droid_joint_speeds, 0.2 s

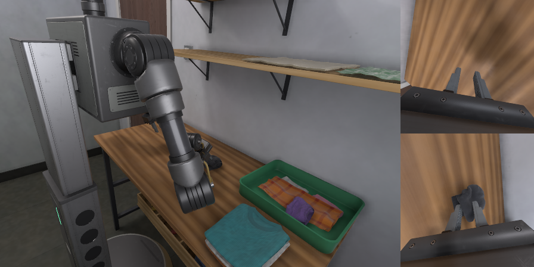R joints 1 29 -55 119 39 -63 -67, 425 -179 44, 66 9 -74, 75 -4 66, 26. L joints 20 32 -68 129 49 -103 -57, 397 183 100, 37 0 -93, -92 -18 -36, 30. Torso joints 849. Base. Camera -249 -751 585, 66 62 -41, 70 -71 5

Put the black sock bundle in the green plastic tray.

[0.00, -0.01, -0.01, 0.00, 0.04, 0.00, -0.04, 0.77, 0.00, 0.00, 0.00, 0.00, 0.00, 0.00, 0.00, 0.72, 0.000, 0.000, 0.000, 0.00]
